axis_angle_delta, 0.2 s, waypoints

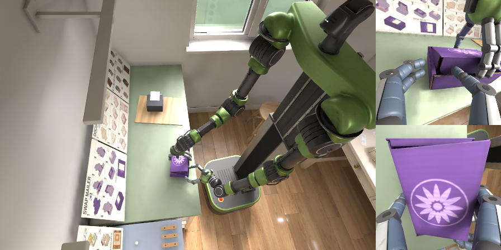R 490 -76 64, -18 4 -98, -96 23 18, 121, tips 0 -70 146, 12 68 148, -12 68 148. L 461 35 71, 83 -47 -28, -47 -88 8, 51, tips 0 34 145, 12 -34 146, -12 -34 147. Base. Camera 659 457 1387, -18 -50 -85, -97 24 6

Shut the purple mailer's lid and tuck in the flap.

right position: -0.1 0.1 0.7; rotation: -0.47 -0.77 -0.43 1.2; gripper: 12.2; thumb: 0.0 0.0 0.2; index: 0.0 0.0 0.0; middle: 0.0 0.0 0.0
left position: 0.1 -0.1 0.1; rotation: -0.21 -0.33 0.92 0.4; gripper: 5.1; thumb: 0.0 0.0 0.0; index: 0.0 0.0 0.0; middle: 0.0 0.0 0.0
